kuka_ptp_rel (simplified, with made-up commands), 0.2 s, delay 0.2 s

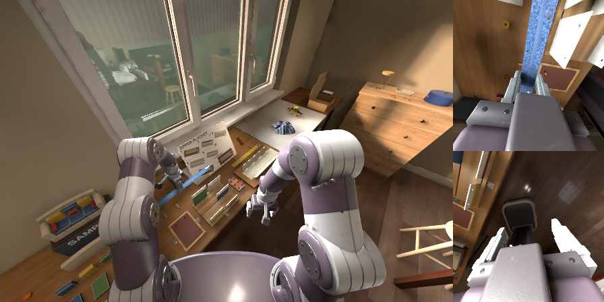R joints -8 9 26 128 0 17 8, 314 -154 238, 0 0 -100, 0 -100 0, 94. L joints 9 41 21 86 0 32 -53, 488 257 174, -1 0 -100, -70 -71 1, 31. Torso joints 772. Base. Camera 25 -1 902, 72 -1 -69, -1 -100 0

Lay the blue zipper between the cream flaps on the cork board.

R: PTP_REL {A1 0.44, A2 0.24, A3 0.00, A4 -0.23, A5 0.29, A6 0.05, A7 -0.72}
L: PTP_REL {A1 -0.25, A2 0.18, A3 -0.10, A4 -0.22, A5 -0.18, A6 0.19, A7 0.40}
L: GRIP(26.0)
SET_base({forward 6.5, left -9.3, turn_left 0.00})
